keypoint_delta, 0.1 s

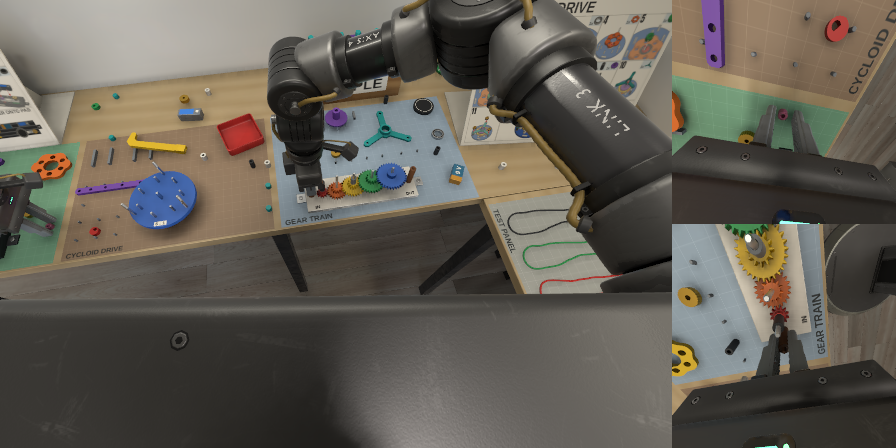R -57 582 361, 0 100 0, 16 0 -99, 12. L -648 615 281, 0 100 0, 16 0 -99, 24. Base. Camera 630, 0 91 42, 100 0 0

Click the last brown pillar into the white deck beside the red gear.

R500495500497500512501500488 L501500499496501523503501476 B500500500
